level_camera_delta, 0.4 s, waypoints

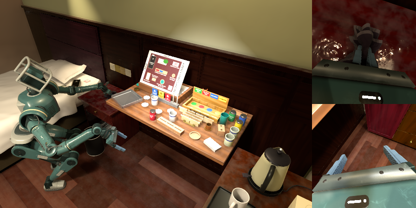R -214 991 955, 77 64 3, 4 -1 -100, 110. L -513 1230 1946, 35 82 46, 79 1 -61, 14. Base. Camera 1239, 0 57 82, 100 0 0

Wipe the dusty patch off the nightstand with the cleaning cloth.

R500500500500500500500 L536524470499499500494 B500500500
